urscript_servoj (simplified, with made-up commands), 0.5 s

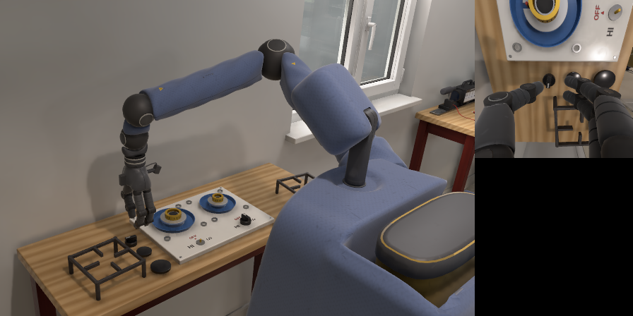R joints 115 12 -111 99 -70 22 -1, 730 80 82, 0 0 -100, -100 4 0, 37, tips 0 -31 176, 15 29 178, -15 29 178. Torso joints 623. Base. Camera -397 716 871, 67 -62 -41, -65 -75 6
servoj([2.0109, 0.2012, -1.9395, 1.7337, -1.2283, 0.3777, -0.0126])
rq_move(193)
set_thumb([0.000, -0.031, 0.176])
set_index([0.015, 0.029, 0.178])
set_middle([-0.015, 0.029, 0.178])
set_torso([0.623])
set_base([0.000, 0.000, 0.0000])

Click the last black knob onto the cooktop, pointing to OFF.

servoj([2.0027, 0.1622, -1.9821, 1.7097, -1.1696, 0.3636, 0.0669])
rq_move(192)
set_index([0.015, 0.030, 0.178])
set_middle([-0.015, 0.028, 0.177])
set_base([0.000, 0.000, 0.0004])
